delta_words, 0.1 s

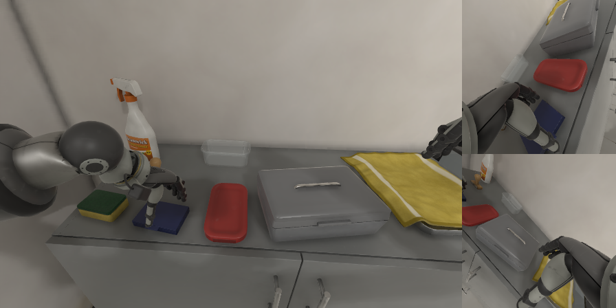R 292 151 201, 0 100 0, -8 0 100, 81, tips 12 -10 103, 18 88 105, 3 89 105, -11 90 103, -24 86 87. L -135 323 304, -5 100 -7, -53 -8 -85, 77, tips 12 6 105, 18 -85 105, 4 -84 105, -11 -84 102, -23 -82 89. Camera 393, 0 53 85, 100 0 0

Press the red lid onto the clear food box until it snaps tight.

R right 0t500500500i500502500m500500500r500500500l500502500 L right 26 up 2 away 10 tipaway 1 cw 13 tipright 1 open 1t500500500i500500500m500500500r500500500l499498499
